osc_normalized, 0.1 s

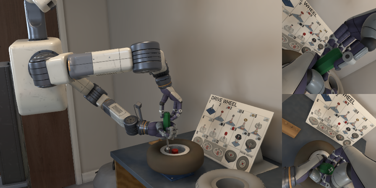R 544 -57 1107, -34 -4 -94, 93 9 -34, 26, tips 16 27 124, 21 69 126, 3 67 125, -12 62 122, -28 65 109. L 559 -114 1052, 23 -97 -3, -97 -23 5, 10, tips 8 -8 123, 19 -32 83, 6 -33 83, -9 -31 79, -18 -33 71. Base. Camera 86 -1429 1562, 24 94 -24, 96 -26 -6

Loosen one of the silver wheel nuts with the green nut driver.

[-0.002, 0.001, 0.005, 0.002, 0.003, 0.329, 0.77, 0.000, -0.008, 0.000, 0.000, 0.000, 0.000, 0.000, 0.000, 0.000, 0.000, 0.000, 0.000, 0.000, 0.000, 0.000, 0.000, 0.000, 0.000, 0.000, 0.000, 0.000, 0.79, 0.000, 0.000, 0.000, 0.000, 0.000, 0.000, 0.000, 0.000, 0.000, 0.000, 0.000, 0.000, 0.000, 0.000, 0.000, 0.000, 0.000, 0.000]
